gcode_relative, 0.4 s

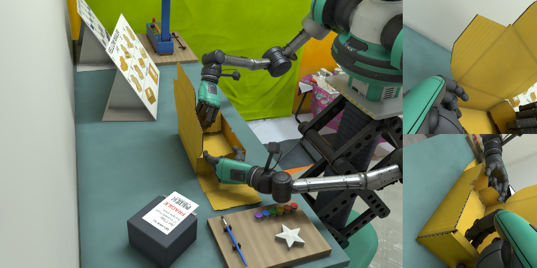R 540 -103 45, 38 4 -92, 2 100 5, 25, tips 15 22 124, 23 63 125, 6 61 125, -10 41 63, -21 40 57. L 549 95 69, -6 -98 -17, -100 7 -1, 50, tips 18 -2 124, 13 -90 124, 6 -44 74, -10 -41 66, -21 -39 59. Base. Camera 866 865 689, -26 -79 -56, -96 29 4

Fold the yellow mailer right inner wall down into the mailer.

T1 G91 G1 X0.0 Y0.0 Z0.0 A0.0 B0.0 C0.0 S5.8
T1 M100 (thumb) 0.1 9.4 -2.0
T1 M100 (index) 0.0 -6.1 -1.3
T1 M100 (middle) 0.0 -5.7 -1.5
T1 M100 (little) -0.3 -0.1 -1.1
T2 G91 G1 X0.0 Y0.0 Z0.0 A0.0 B0.0 C0.0 S48.6
T2 M100 (thumb) -0.3 -1.6 0.0
T2 M100 (index) 1.0 0.2 0.3
